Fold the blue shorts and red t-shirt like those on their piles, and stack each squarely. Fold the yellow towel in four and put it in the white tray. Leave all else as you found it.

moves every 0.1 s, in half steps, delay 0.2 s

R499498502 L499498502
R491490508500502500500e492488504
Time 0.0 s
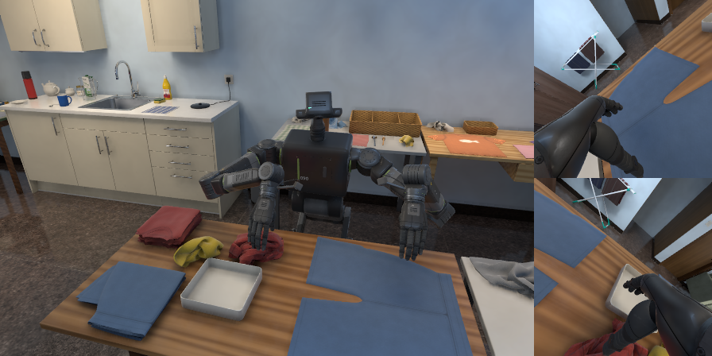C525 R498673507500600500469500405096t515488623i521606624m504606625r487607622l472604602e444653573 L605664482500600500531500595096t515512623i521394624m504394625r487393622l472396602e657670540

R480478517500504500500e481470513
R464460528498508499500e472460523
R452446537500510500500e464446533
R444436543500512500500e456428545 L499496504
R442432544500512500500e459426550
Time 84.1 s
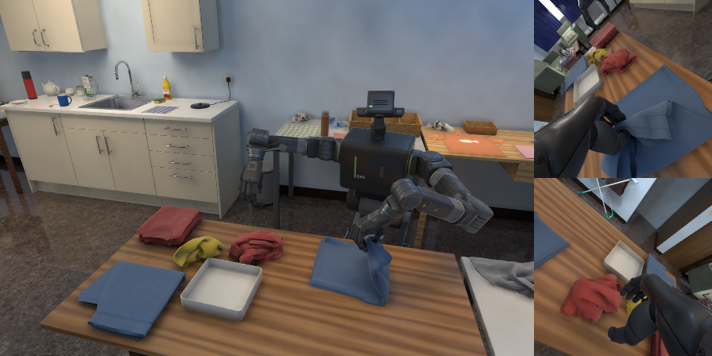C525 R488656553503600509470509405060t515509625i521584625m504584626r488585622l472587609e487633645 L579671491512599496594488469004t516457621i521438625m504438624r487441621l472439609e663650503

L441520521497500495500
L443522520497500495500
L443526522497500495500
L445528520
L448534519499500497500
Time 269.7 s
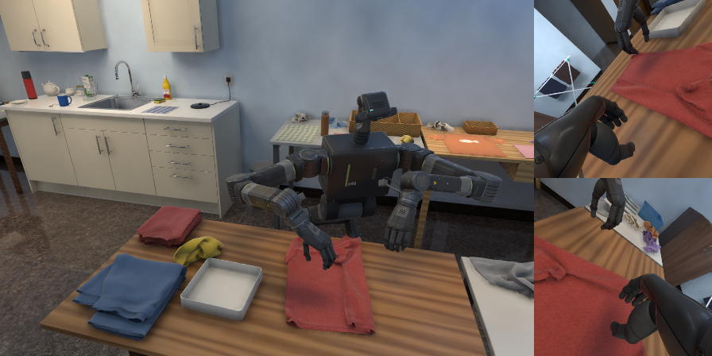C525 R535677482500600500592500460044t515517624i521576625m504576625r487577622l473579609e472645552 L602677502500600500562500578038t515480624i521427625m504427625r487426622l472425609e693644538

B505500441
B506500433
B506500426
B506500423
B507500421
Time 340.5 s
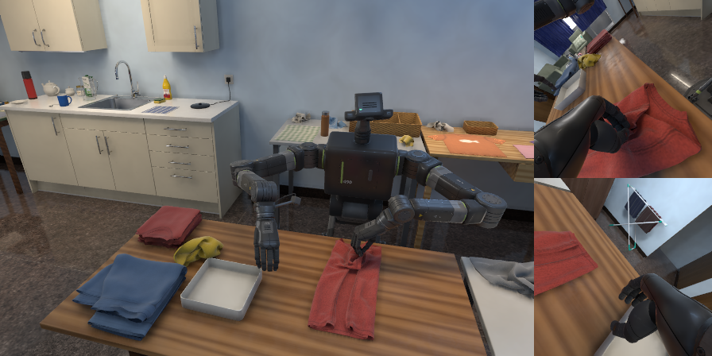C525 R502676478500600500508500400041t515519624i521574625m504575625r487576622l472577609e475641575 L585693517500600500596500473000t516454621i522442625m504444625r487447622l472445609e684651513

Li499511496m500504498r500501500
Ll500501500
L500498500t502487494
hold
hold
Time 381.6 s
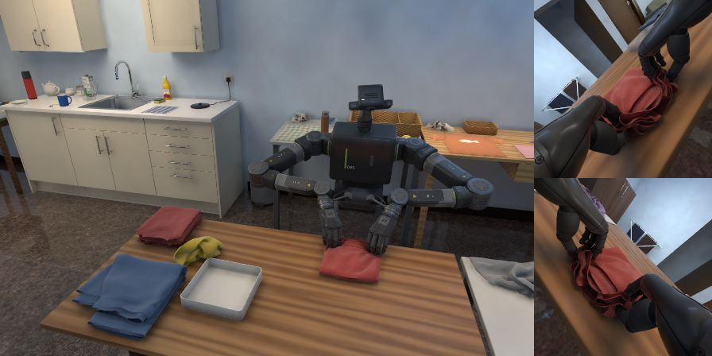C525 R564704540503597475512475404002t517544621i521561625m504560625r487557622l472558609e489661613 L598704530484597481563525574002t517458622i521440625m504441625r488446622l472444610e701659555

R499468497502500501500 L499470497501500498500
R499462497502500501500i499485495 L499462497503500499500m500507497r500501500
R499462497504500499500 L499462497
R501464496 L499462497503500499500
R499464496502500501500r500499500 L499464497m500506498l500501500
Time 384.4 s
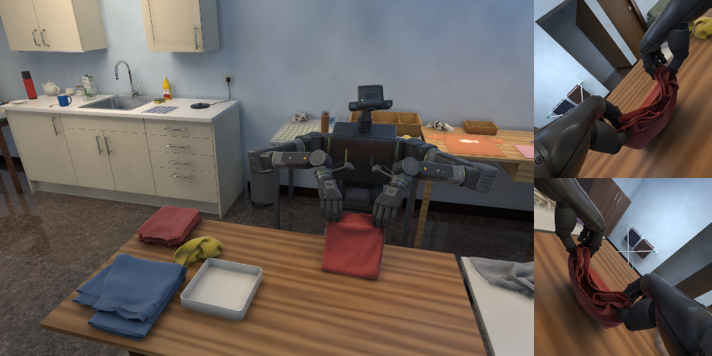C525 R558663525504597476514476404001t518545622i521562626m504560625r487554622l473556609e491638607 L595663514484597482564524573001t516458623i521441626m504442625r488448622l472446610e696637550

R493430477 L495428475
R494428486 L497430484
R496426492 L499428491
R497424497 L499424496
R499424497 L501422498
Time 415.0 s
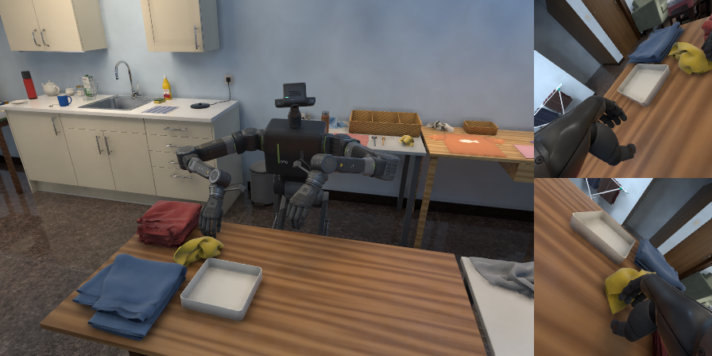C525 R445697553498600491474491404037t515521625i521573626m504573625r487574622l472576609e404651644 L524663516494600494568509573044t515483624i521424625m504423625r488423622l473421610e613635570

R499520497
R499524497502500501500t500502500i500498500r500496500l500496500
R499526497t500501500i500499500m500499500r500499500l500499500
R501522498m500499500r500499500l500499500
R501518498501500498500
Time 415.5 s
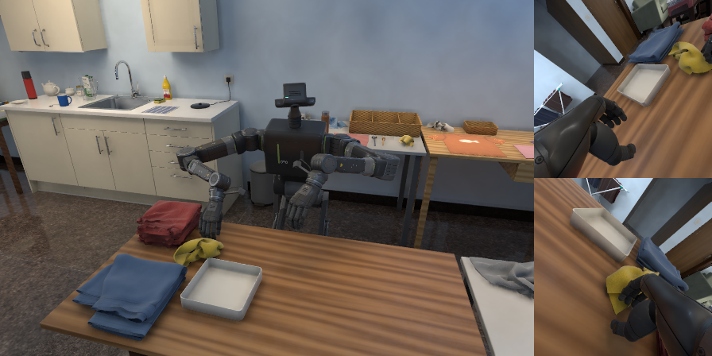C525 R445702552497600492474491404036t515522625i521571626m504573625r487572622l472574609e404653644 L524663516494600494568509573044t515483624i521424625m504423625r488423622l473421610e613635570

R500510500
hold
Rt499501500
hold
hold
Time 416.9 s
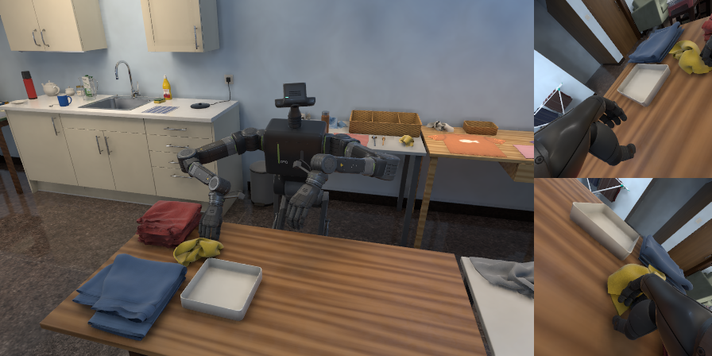C525 R444705551497600491474490404017t516534622i521565624m504568624r487566622l472568609e405655643 L524663516494600494568509573044t515483624i521424625m504423625r488423622l473421610e613635570

R501500498496500501500t500509496i500492498m500494499r500496500l500496500
Rt500507497r500496500l500496500
R500500500496500501500t500506498i499494498m500496499l500496500
R501498498496500501500i499493498m500497500r500497500l500497500
R501498498496500501500t501507498m500497500l500498500
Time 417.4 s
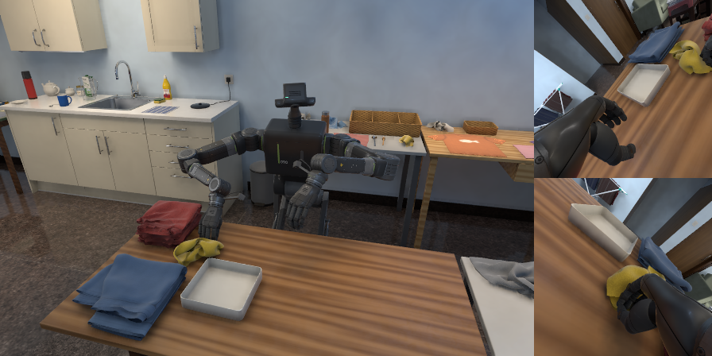C525 R444705550497599488474488404000t517547618i521557623m504561623r487560622l472563609e405655643 L524663516494600494568509573044t515483624i521424625m504423625r488423622l473421610e613635570

R501498498493500502500i500492498m500497500r500497500l500498500
R501500498493500502500t501508497i500491497m500497500l500497500
Rt501508497i500490497m500497500r500498500
Rr500498500l500498500
Rt501506498i499491498r500498500l500498500
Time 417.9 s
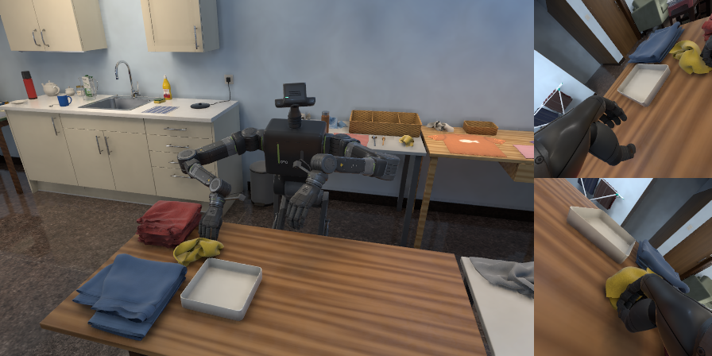C525 R444705549495598483475483405000t516548619i521556624m504557623r487557622l472558609e405656644 L524663516494600494568509573044t515483624i521424625m504423625r488423622l473421610e613635570

Rt502509496i499490496m500497499r500498500l500498500
Ri499489496r500498500
Rt502511495l500498500
Ri499489496m501498500
Rt502511495r500499500
Rt502511495i499488495
Rm500497499r500499500
Rt502512495
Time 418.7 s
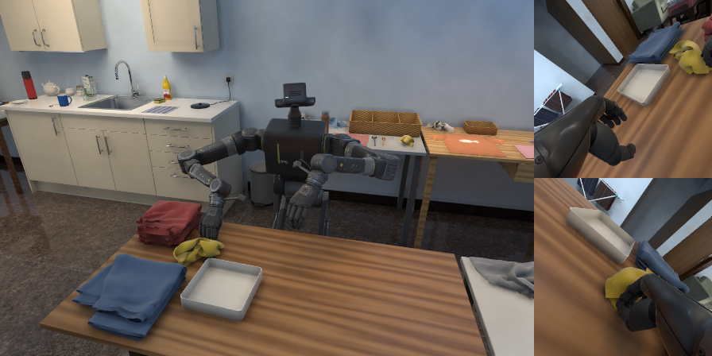C525 R444705549495598483475482405000t515549620i521555625m504554623r487552622l472554609e405656644 L524663516494600494568509573044t515483624i521424625m504423625r488423622l473421610e613635570

hold
R499498502i499487495r500499500l501499500
R499494502
R499488502
R501480503m500497499
R501472503t503512494e496482499
R501468503l500499500
R501468504i500486495r500499500
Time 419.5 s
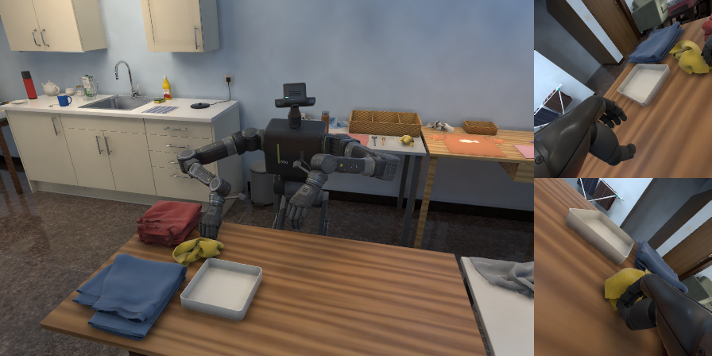C525 R444703549495598483475483405000t515549620i520556625m504553623r487551622l473553609e404654644 L524663516494600494568509573044t515483624i521424625m504423625r488423622l473421610e613635570

R503470505
R501470503
R501476503t503513494
R501482503
R501488503m500498499
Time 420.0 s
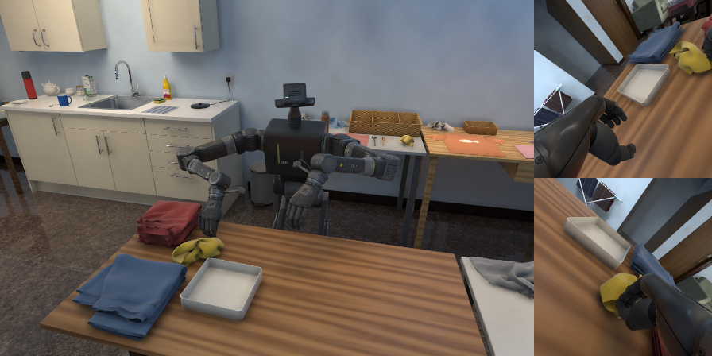C525 R444696549495598483474482405000t515549620i522555625m504552623r487550622l473552609e404651644 L524663516494600494568509573044t515483624i521424625m504423625r488423622l473421610e613635570

Ri498486494
Rr500499500l500499500
hold
Rt503513494
hold
R502498501
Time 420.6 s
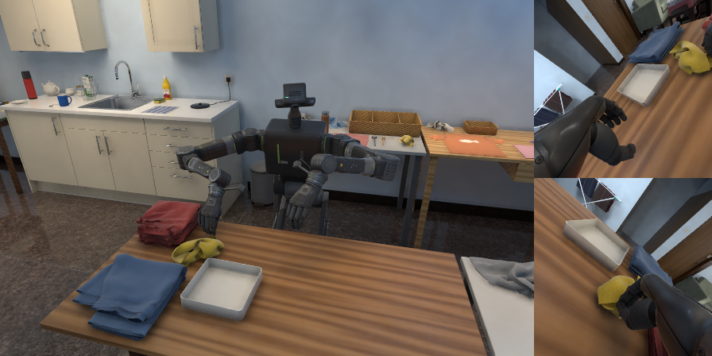C525 R444694549495598483475483405000t515549620i520555625m504551623r487550622l473552609e404651644 L524663516494600494568509573044t515483624i521424625m504423625r488423622l473421610e613635570

hold
hold
R502498501
Rm500498499r500501500l500501500
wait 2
R501498503496500501500t503511495i500486495m501498500r500501500l500501500
R503498503491500501500t501501499i500493497m500502501r500504500l500504500
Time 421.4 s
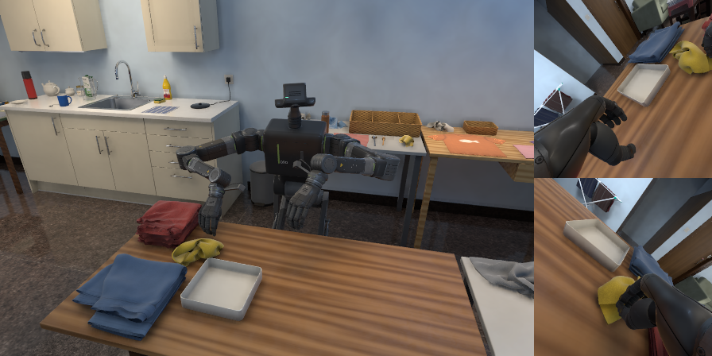C525 R444694549495598483475483405000t515550620i520555626m504551623r487550622l473552609e404651644 L524663516494600494568509573044t515483624i521424625m504423625r488423622l473421610e613635570

R505498506486500504500t500489503i500501499m500507502r500508500l500508500
R506496506484500505500t499487504i499502500m500506502l500505500
R506496506482500505500t500483503i500507500m500510501r500508500l500506500
R506496506482500505500t500492502i500504501m500503501r500503500l500504500
R505498506482500505500t500491500i500508500m500507500r500507500l500507500
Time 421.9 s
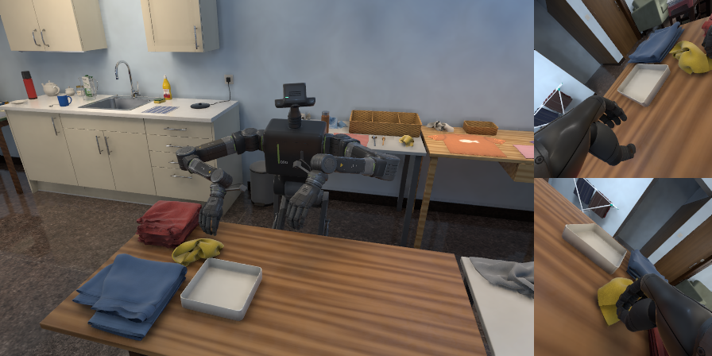C525 R445694549493596474475473407003t515539623i521557625m504557625r487558622l473559609e403653647 L524663516494600494568509573044t515483624i521424625m504423625r488423622l473421610e613635570

R507498504482500505500t500498500i500502500m500502500r500503500l500504500
R507498504482500505500t500493500i500507500m500507500r500508500l500508500
R507498504482500505500t500498500i500501500m500502500r500502500l500503500
R505500504482500505500t500493500i500507500m500506500r500506500l500507500
R504500501482500505500t500498500i500501500m500501500r500501500l500502500
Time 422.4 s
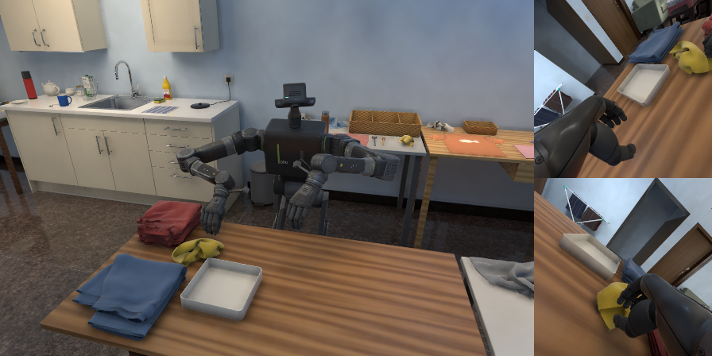C525 R446694550489591459477457413022t515529624i521565626m504565625r487566622l473568609e403657650 L524663516494600494568509573044t515483624i521424625m504423625r488423622l473421610e613635570

R501502496482500505500t500493500i500507500m500507500r500507500l500507500e503512505
R502504492482500505500t500498500i500502500m500502500r500502500l500502500
R501506490481500507500t500493500i500507500m500507500r500507500l500507500
R501508490482500505500t500498500i500501500m500501500r500501500l500501500
R500506487482500505500t500493500i500506500m500507500r500506500l500506500
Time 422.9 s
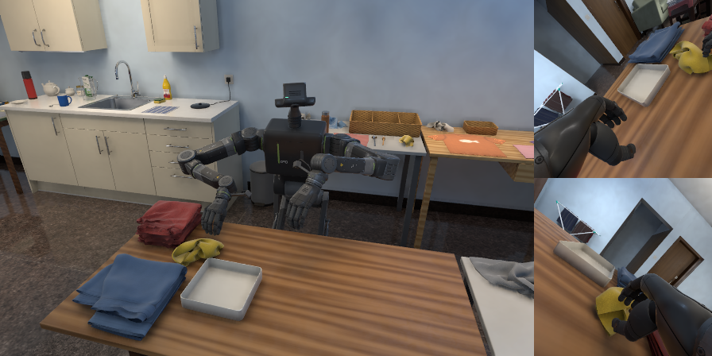C525 R447694548485582445479443420034t515523624i521571626m504571625r487572622l472574610e403661651 L524663516494600494568509573044t515483624i521424625m504423625r488423622l473421610e613635570

R502504488482500505500t500498500i500501500m500502500r500501500l500501500
R502506488482500505500t500493500i500507500m500507500r500507500l500507500
R499506489482500505500t500498500i500502500m500501500r500502500l500501500
R501504492484500503500t501493500i500507500m500506500r500507500l500506499
R502502494489500503500t501491500i500509500m500508500r500509500l501505500
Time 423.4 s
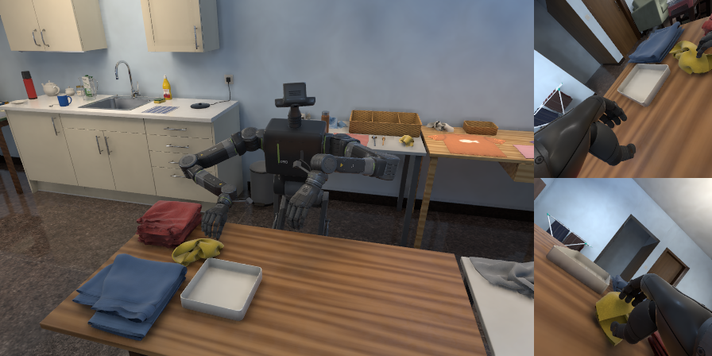C525 R446696544482572433481431430047t514516624i521578626m504578625r487578622l472581610e405667651 L524663516494600494568509573044t515483624i521424625m504423625r488423622l473421610e613635570

R501500496493500502500
Rt500495500m500505500
R499498502l500503499
hold
hold
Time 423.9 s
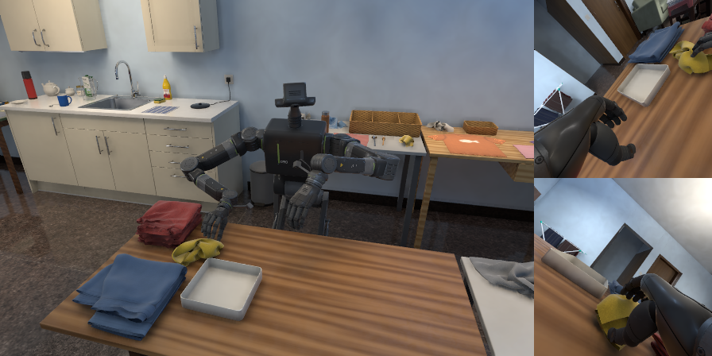C525 R446697543481567428483426435066t515507624i521587626m504587625r487588622l473587610e406669651 L524663516494600494568509573044t515483624i521424625m504423625r488423622l473421610e613635570

Rl500501500
Rt500501500i500499500r500499500
R501498498
R498498493m500499500r500498500l500498500
R498498487t500504500
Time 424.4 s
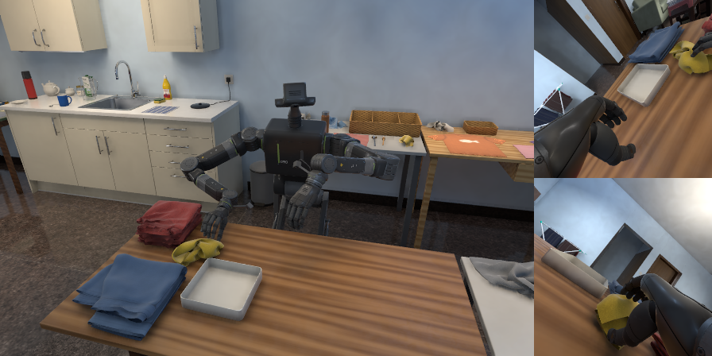C525 R446697543481567428483426435066t515507624i521587626m504587625r487588622l473590609e406669651 L524663516494600494568509573044t515483624i521424625m504423625r488423622l473421610e613635570

R497498482t500509500i500498500m500497500r500495500l500495500e502496486
R498500480t500501500i500501500m500499500r500498500l500498500
R497500482t500506500i500497500m500497500r500495500l500496500
R499496485t500501500i500499500r500498500
R497492489t500504500i500494500m500495500r500495500l500496500
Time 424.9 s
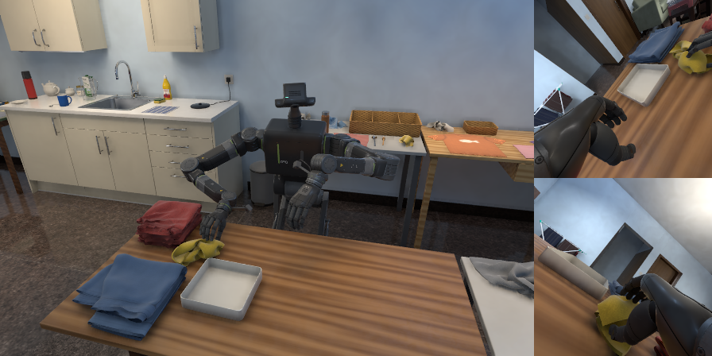C525 R445697538481567428483426435059t515511624i521586626m504585625r487583622l473585609e407669648 L524663516494600494568509573044t515483624i521424625m504423625r488423622l473421610e613635570

R500488494t500503500i500496500m500495500r500496500l500496500
R502488501m500495500
Rt500499500m500499500r500498500
Rt500510499i500494499m500497499r500496500l500497500
Rt501519497i500489499m500495499l500497500
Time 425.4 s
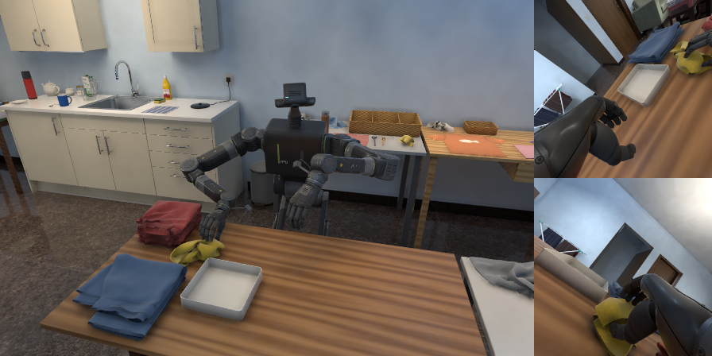C525 R445695537481567428483426435049t515516624i521581626m504579626r487578622l473580609e407668647 L524663516494600494568509573044t515483624i521424625m504423625r488423622l473421610e613635570

Rt500499500i500499500m500499500r500500499l500501500
Rt500493501i500502501r500502500
Ri500504500r500503500
hold
hold
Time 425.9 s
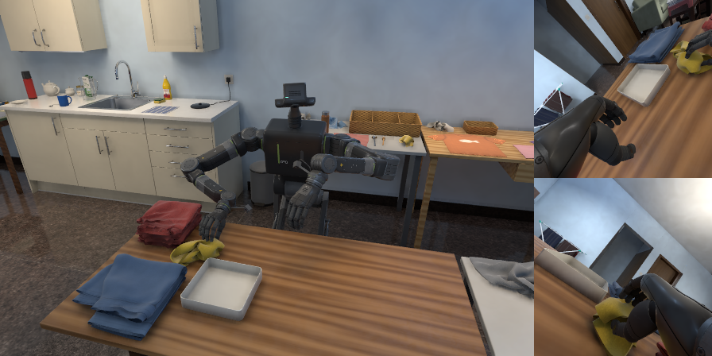C525 R445695537481567428483426435045t515517625i521577625m504577625r487578622l473580609e407668647 L524663516494600494568509573044t515483624i521424625m504423625r488423622l473421610e613635570

hold
Rt500502500r500497500l500497500
Rt500507499i500498500m500499500r500494500l500494500
Rt500511499i500495500m500497500
Rt500511498m500497499
Rt501512498i500493499m500496499r500498500l500498500
Rt501509498i500494499m500495499r500497500l500497500
R501498503t501507499i500495499r500496500l500496500
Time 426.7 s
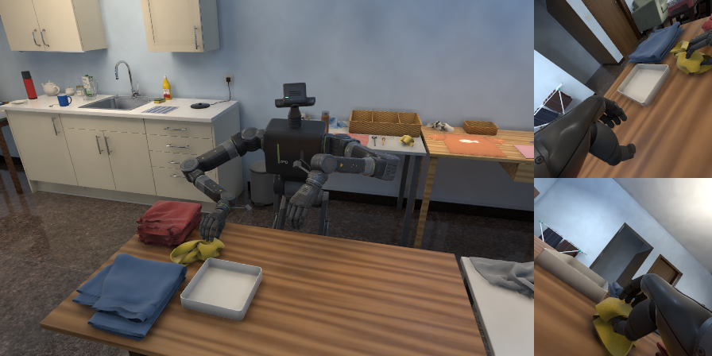C525 R445696537481567428483426435031t515528623i521573625m504575625r487572622l473574609e407668647 L524663516494600494568509573044t515483624i521424625m504423625r488423622l473421610e613635570

R501500504t500503500i500497500m500496500r500496500l500496500
Rt500502500i500497500m500497500r500496500l500496500
R501500504r500497500
R501500503t500503500i500497500m500497500r500497500l500497500
R503500505t500502500
